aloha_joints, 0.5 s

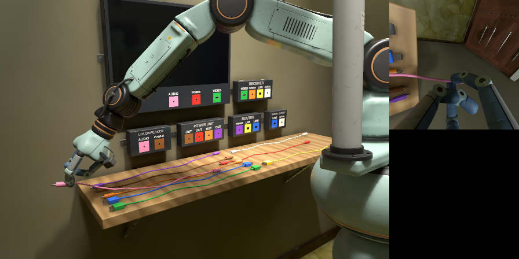R joints -54 59 73 -148 -14 131, 393 643 878, 17 55 -82, 25 78 58, 14, tips 0 29 102, 7 -2 140, -9 -1 141. Torso joints 312. Base. Camera -368 763 1171, 81 -54 -22, -56 -83 -1
[-0.944, 1.033, 1.271, -2.585, -0.238, 2.293, 0.10, 0.000, 0.029, 0.102, 0.007, -0.002, 0.140, -0.009, -0.001, 0.141, 0.312, 0.000, 0.000, 0.000]

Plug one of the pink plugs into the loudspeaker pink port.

[-0.788, 0.945, 1.500, -1.828, -0.237, 1.413, 0.15, 0.000, 0.029, 0.102, -0.015, -0.004, 0.125, 0.012, -0.005, 0.127, 0.312, 0.000, 0.000, 0.000]
